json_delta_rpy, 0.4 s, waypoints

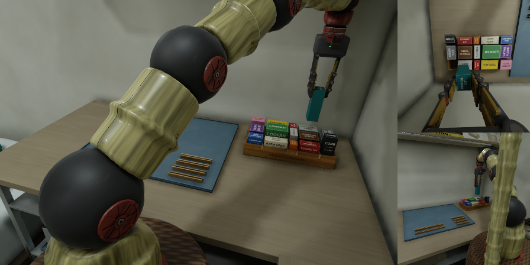R 665 -497 216, 0 1 -100, 17 99 1, 35. Base. Camera -209 -159 515, 87 7 -49, 9 -100 1

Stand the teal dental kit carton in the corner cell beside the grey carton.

{"arm": {"position": {"x": -19.8, "y": -46.6, "z": -0.1}, "rotation": {"roll": -0.3, "pitch": 0.0, "yaw": -1.3}, "grip": 0.24}, "base": {"forward": 0.1, "left": 0.0, "turn_left": 0.0}}
